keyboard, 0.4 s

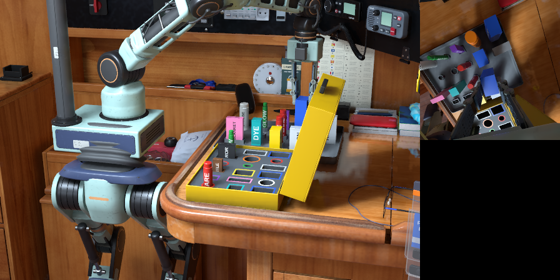R 279 552 1910, 0 100 0, 91 0 -42, 36. Base. Camera 720, 0 34 94, 100 1 0

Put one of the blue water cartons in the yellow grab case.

> a9 r36 s14 e15 x4
